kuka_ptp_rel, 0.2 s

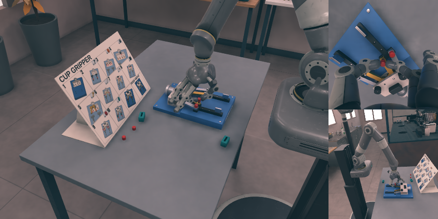R joints 23 28 10 130 -20 26 -53, 447 -98 64, 0 0 -100, 72 70 0, 12, tips 0 -19 158, 30 111 168, 0 15 160, -30 111 168. Torso joints 831. Base. Camera 183 821 750, 33 -72 -61, -91 -42 0

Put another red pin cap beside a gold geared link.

PTP_REL {A1 -0.18, A2 0.60, A3 -0.24, A4 -0.09, A5 -0.06, A6 -0.59, A7 0.31}
GRIP(0.0)
